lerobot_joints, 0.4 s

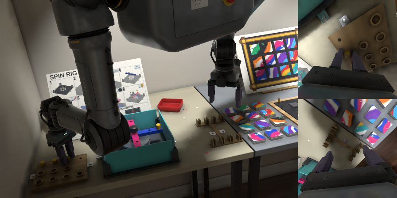R joints 56 78 -120 139 -42 -49 21, 124 -300 130, 0 0 -100, -94 -33 0, 94. L joints -6 0 3 93 0 -87 21, 396 265 24, 0 0 -100, -41 91 0, 30. Torso joints 586. Base. Camera -539 500 645, 75 -51 -42, -60 -79 -11
{"right_j1.pos": 55.6, "right_j2.pos": 77.9, "right_j3.pos": -120.4, "right_j4.pos": 139.5, "right_j5.pos": -41.7, "right_j6.pos": -49.2, "right_j7.pos": 21.3, "right_grip.pos": 100, "left_j1.pos": -5.6, "left_j2.pos": -0.2, "left_j3.pos": 2.9, "left_j4.pos": 92.9, "left_j5.pos": 0.4, "left_j6.pos": -87.4, "left_j7.pos": 21.2, "left_grip.pos": 32, "t1.pos": 586.2, "forward.pos": 0.0, "left.pos": 0.0, "turn_left.pos": 0.0}

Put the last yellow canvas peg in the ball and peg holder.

{"right_j1.pos": 55.6, "right_j2.pos": 77.9, "right_j3.pos": -120.4, "right_j4.pos": 139.5, "right_j5.pos": -41.7, "right_j6.pos": -49.2, "right_j7.pos": 21.3, "right_grip.pos": 100, "left_j1.pos": -6.5, "left_j2.pos": -0.2, "left_j3.pos": 2.1, "left_j4.pos": 104.0, "left_j5.pos": 1.0, "left_j6.pos": -97.6, "left_j7.pos": 21.9, "left_grip.pos": 32, "t1.pos": 586.2, "forward.pos": 0.0, "left.pos": 0.0, "turn_left.pos": 0.0}
